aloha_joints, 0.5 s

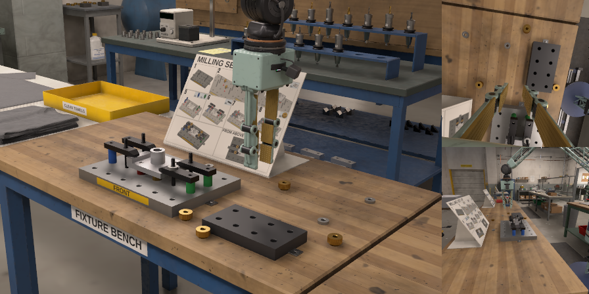R joints 18 47 82 1 51 72, 883 -266 990, -1 1 -100, -100 0 1, 43. Torso joints 159. Camera -124 -1056 1436, 70 63 -32, 67 -74 1
[0.306, 0.827, 1.436, 0.013, 0.894, 1.261, 0.25, 0.159]

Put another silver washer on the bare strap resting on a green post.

[0.399, 0.947, 1.214, 0.000, 0.981, 1.176, 0.25, 0.159]
